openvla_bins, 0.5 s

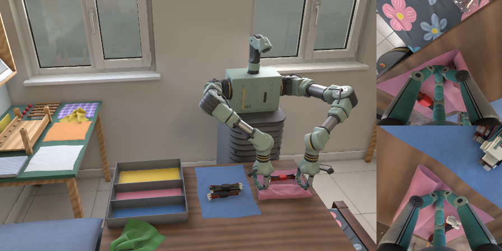R 346 290 1475, 8 92 39, -13 -37 92, 0, tips 0 -5 148, 5 4 149, -6 4 148. L 541 285 1478, -2 91 42, 6 42 -90, 0, tips 0 5 147, 5 -4 149, -6 -4 147. Base. Camera 973, -2 -88 -47

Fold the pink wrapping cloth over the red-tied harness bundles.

128 125 127 128 128 128 20 128 119 132 136 132 134 120 133 133 128 126 126 128 128 128 14 128 136 132 136 123 133 121 124 133 128 128 128
